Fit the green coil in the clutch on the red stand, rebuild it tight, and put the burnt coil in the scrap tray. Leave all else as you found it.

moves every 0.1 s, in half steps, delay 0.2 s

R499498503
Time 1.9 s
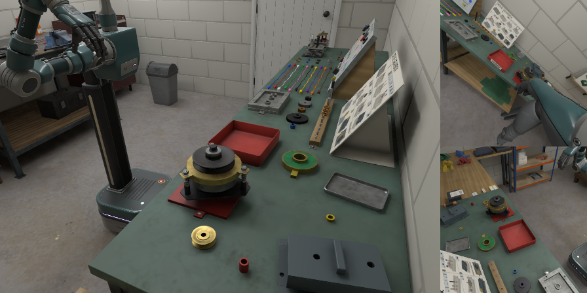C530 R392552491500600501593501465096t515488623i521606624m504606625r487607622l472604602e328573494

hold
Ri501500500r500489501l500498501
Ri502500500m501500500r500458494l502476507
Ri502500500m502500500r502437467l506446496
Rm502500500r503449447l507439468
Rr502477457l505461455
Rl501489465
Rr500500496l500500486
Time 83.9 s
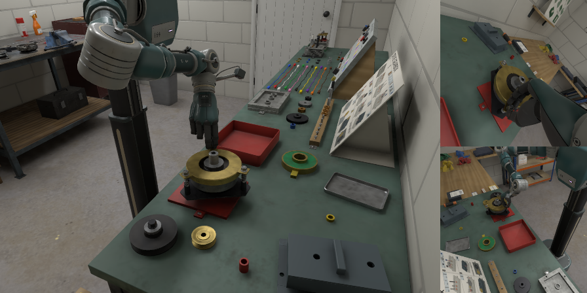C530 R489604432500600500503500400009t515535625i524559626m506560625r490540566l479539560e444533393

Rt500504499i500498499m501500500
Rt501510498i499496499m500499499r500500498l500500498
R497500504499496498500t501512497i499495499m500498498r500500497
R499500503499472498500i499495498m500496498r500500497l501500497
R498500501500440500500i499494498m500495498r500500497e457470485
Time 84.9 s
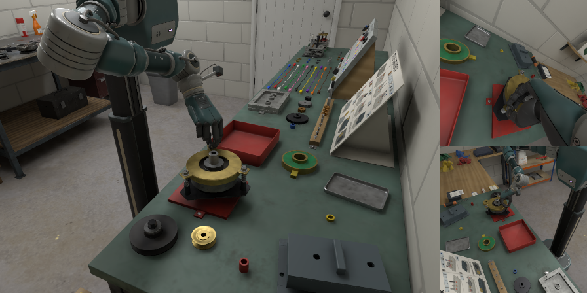C530 R489604432499600500565501424007t515535624i524556625m506558625r490540561l479540555e430527389

R499500503501402497500r500501498l500501498
R499500503502412499500
R499500503502424499500t501513496r499501499l500501499
R499498503502436499500i498494498m499492496r499501499l500501499
R499498503502442499500
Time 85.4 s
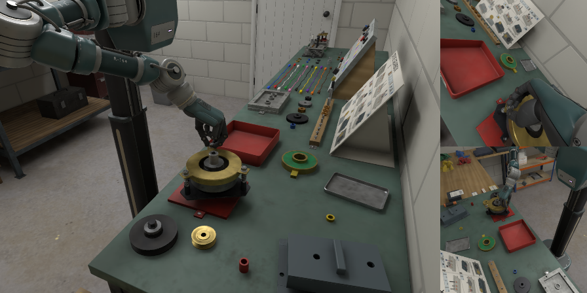C530 R488605431499600500600501504006t515537624i524556625m507559625r491541558l479541552e403521390

R499500503499444498500
R499500503499444498500r500501499
R499500503500442500500
R501500502500442500500
R502500504500442500500
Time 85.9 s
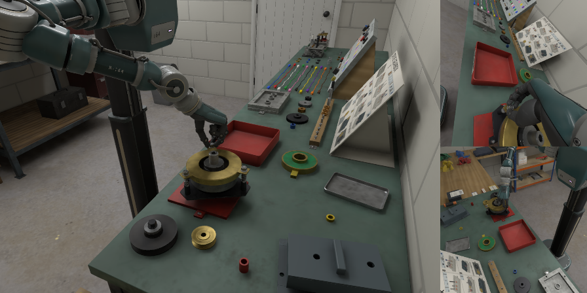C530 R488605431499600500586501551006t515537624i524556625m506558625r490542556l478542551e402518390

R500498504500438500500
R500498504500420500500
R500500504500398500500
R500500504500382500500
R500500504500374500500
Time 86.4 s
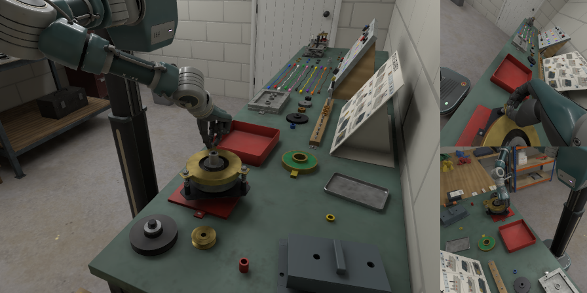C530 R489604431499600500544501590005t516537624i524556625m506558625r490542556l478542551e411517388

R498500505500372500500
R498500505500370500500
R498500505500370500500e596528522
R498500505500370500500
R498500505498370501500e582504527
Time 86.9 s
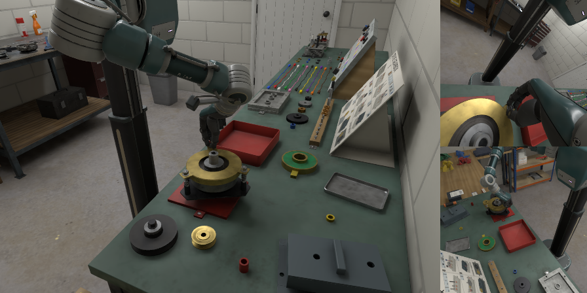C530 R489604431500600500441500581005t516536624i524556625m506557624r490542556l478542551e436519389

R496500506497370499500t499513495m500495498r500501499
R496500506497382499500
R498500505498402501500e543490519
R497500504498436501500
R497500504498470501500
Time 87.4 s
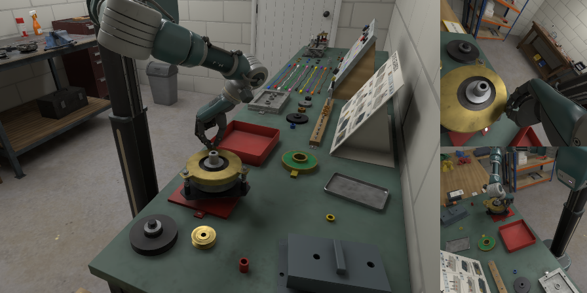C530 R489604432500600501401500489005t516536624i524556625m506557624r490543556l478542551e455521395

hold
hold
Rt499508498i499496499m500497499
R497500504499502498500t500502500i500499500m500499500
Rt500499500i500501500m500501500
R497498504t500499500i500502500m500501500
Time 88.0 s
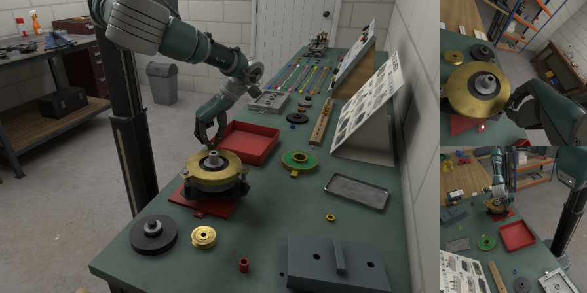C530 R489604432499600500405499470006t516536624i524556625m506557624r490543556l478542551e458519397

R497498504497502499500t500499500i500502500m500502500
R499496503498508501500t500498500i500503500m500503500
R499496503500530500500t500495499i500506500m500505500r500499502l500499501
R500496500500558500500t499495499r500498506l501497503
R498498501500592500500t499497500m500503501r500499504l500498505e460508482
